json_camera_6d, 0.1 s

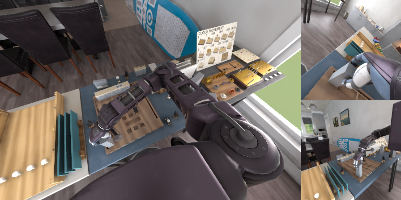R -222 190 480, 0 53 85, -90 38 -23, 38, tips 13 15 104, 20 65 105, 6 66 105, -9 34 48, -18 34 44. Base. Head -25 58. Camera 629, 0 -53 -85
{"arm": {"position": [-0.222, 0.190, 0.480], "rotation": [0.442, 0.758, -0.480, -0.897, 0.376, -0.234], "gripper": 0.038, "thumb": [0.013, 0.015, 0.104], "index": [0.020, 0.065, 0.105], "middle": [0.006, 0.066, 0.105], "ring": [-0.009, 0.034, 0.048], "little": [-0.018, 0.034, 0.044]}, "base": [0.000, 0.000, 0.000], "head": [-0.435, 1.012]}

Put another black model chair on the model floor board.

{"arm": {"position": [-0.223, 0.186, 0.474], "rotation": [0.442, 0.758, -0.480, -0.897, 0.376, -0.234], "gripper": 0.040, "thumb": [0.013, 0.013, 0.104], "index": [0.020, 0.065, 0.105], "middle": [0.006, 0.065, 0.105], "ring": [-0.009, 0.034, 0.053], "little": [-0.018, 0.033, 0.048]}, "base": [0.000, 0.000, 0.000], "head": [-0.432, 1.012]}
